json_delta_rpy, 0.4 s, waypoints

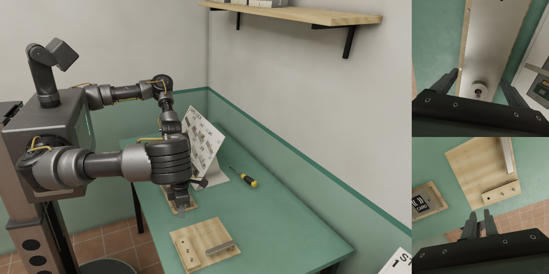R 448 -209 142, 0 0 -100, 4 -100 0, 18. L 456 101 41, 0 0 -100, 98 19 0, 96. Base. Camera 358 -974 874, 20 85 -48, 97 -23 1

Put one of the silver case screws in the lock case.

{"right": {"position": {"x": 6.5, "y": -71.1, "z": -27.3}, "rotation": {"roll": 0.1, "pitch": 0.1, "yaw": -4.8}, "grip": 0.19}, "left": {"position": {"x": -11.5, "y": 36.3, "z": 86.9}, "rotation": {"roll": 0.1, "pitch": -0.3, "yaw": 0.0}}, "base": {"forward": -0.2, "left": 0.0, "turn_left": 0.0}}
